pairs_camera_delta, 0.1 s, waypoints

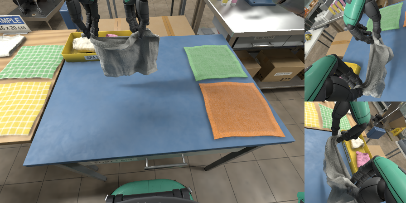R -40 -210 418, -1 58 81, -77 -52 37, 4, tips 18 38 124, 20 59 126, 3 54 126, -13 48 122, -28 50 109. L -176 -205 408, -1 57 82, -64 63 -44, 4, tips 13 -33 125, 21 -51 126, 2 -52 126, -12 -48 122, -28 -85 110. Base. Head -5 47. Camera 1265, 1 -57 -82

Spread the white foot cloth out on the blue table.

R: position x=-16 y=-27 z=+26 rotation rx=+0.3 ry=+0.5 rz=+0.3 grip=-4 thumb thumb_x=+2 thumb_y=+38 thumb_z=-22 index index_x=+0 index_y=-23 index_z=-10 middle middle_x=+1 middle_y=-12 middle_z=-6 ring ring_x=+0 ring_y=-1 ring_z=-1 little little_x=+0 little_y=+1 little_z=+0 | L: position x=-16 y=-26 z=+27 rotation rx=+0.5 ry=+0.1 rz=+0.3 grip=-4 thumb thumb_x=+7 thumb_y=-41 thumb_z=-21 index index_x=-2 index_y=+24 index_z=-12 middle middle_x=+3 middle_y=+13 middle_z=-7 ring ring_x=+0 ring_y=-1 ring_z=+0 | base forward=+0 left=+0 turn_left=+0.1 | head pan=+0.5 tilt=-0.1
